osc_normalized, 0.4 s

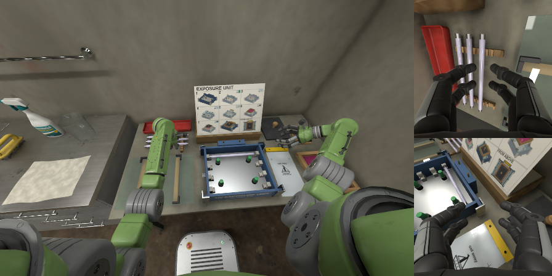R 565 -456 170, 38 66 -64, 86 -50 0, 62, tips 18 -39 146, 18 39 147, -18 39 147, -18 -39 147. L 641 150 95, 39 0 -92, -92 -1 -39, 24, tips 19 20 146, 18 -20 146, -18 -20 146, -18 19 146. Base. Camera 110 -8 771, 63 -5 -78, -8 -100 0

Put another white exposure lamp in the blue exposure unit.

[0.000, 0.000, 0.000, 0.000, 0.000, 0.000, 0.01, 0.000, 0.000, 0.000, 0.000, 0.000, 0.000, 0.000, 0.000, 0.000, 0.000, 0.000, 0.000, 0.120, 0.360, -0.187, 0.008, 0.026, 0.002, 0.62, 0.000, 0.000, 0.000, 0.000, 0.000, 0.000, 0.000, 0.000, 0.000, 0.000, 0.000, 0.000, 0.000, 0.000, 0.000]
